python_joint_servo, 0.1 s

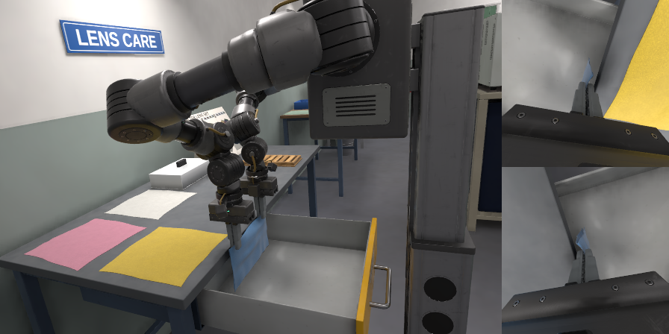R joints 78 7 -118 110 -66 -22 103, 359 -80 853, 0 0 -100, -100 3 0, 2. L joints 78 11 -119 112 -65 -22 98, 362 108 852, 0 1 -100, 100 -2 0, 3. Torso joints 845. Base. Camera -13 806 1288, 39 -88 -28, -92 -37 -10
right.servo_j([1.354, 0.122, -2.067, 1.927, -1.146, -0.376, 1.803])
right.gripper.move(0.002)
left.servo_j([1.362, 0.195, -2.084, 1.961, -1.130, -0.389, 1.711])
left.gripper.move(0.003)
torso.move(0.845)
base.move(0.000, 0.000, 0.000)

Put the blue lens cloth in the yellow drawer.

right.servo_j([1.325, 0.124, -2.078, 1.891, -1.127, -0.394, 1.765])
right.gripper.move(0.000)
left.servo_j([1.333, 0.197, -2.093, 1.924, -1.109, -0.405, 1.672])
left.gripper.move(0.005)
